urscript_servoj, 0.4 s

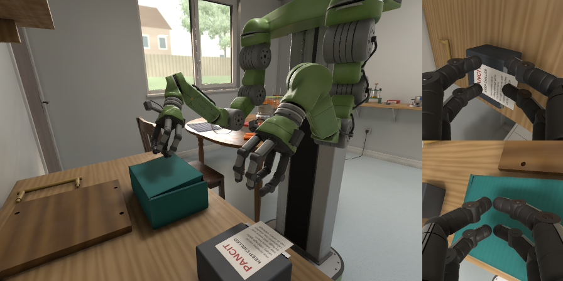R joints -8 6 37 85 63 -112 135, 616 -13 159, 46 51 -73, 26 -86 -44, 0, tips 19 -8 146, 18 8 146, -18 8 146, -18 -9 146. L joints 13 -31 61 100 43 -110 27, 523 263 148, 64 1 -77, -77 -2 -64, 24, tips 19 20 146, 18 -20 147, -18 -20 146, -18 20 147. Torso joints 663. Base. Camera 785 536 352, -50 -82 -28, -85 53 -4
servoj([-0.1342, 0.1014, 0.6521, 1.4769, 1.0922, -1.9503, 2.3602]) # right
rq_move(254) # right
set_thumb([0.019, -0.008, 0.146]) # right
set_index([0.018, 0.008, 0.146]) # right
set_middle([-0.018, 0.008, 0.146]) # right
set_ring([-0.018, -0.009, 0.146]) # right
servoj([0.2235, -0.5373, 1.0561, 1.7386, 0.7540, -1.9152, 0.4686]) # left
rq_move(206) # left
set_thumb([0.019, 0.020, 0.146]) # left
set_index([0.018, -0.020, 0.147]) # left
set_middle([-0.018, -0.020, 0.146]) # left
set_ring([-0.018, 0.020, 0.147]) # left
set_torso([0.663])
set_base([0.000, 0.000, 0.0000])

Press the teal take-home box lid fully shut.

servoj([-0.1367, 0.0828, 0.7848, 1.3684, 1.2069, -2.1962, 2.6976]) # right
rq_move(247) # right
set_thumb([0.019, -0.010, 0.147]) # right
set_index([0.018, 0.010, 0.147]) # right
set_middle([-0.018, 0.010, 0.147]) # right
set_ring([-0.018, -0.011, 0.147]) # right
servoj([0.5512, -0.6237, 0.7940, 1.9087, 0.8769, -1.4815, -0.0582]) # left
set_base([0.000, 0.000, -0.0002])
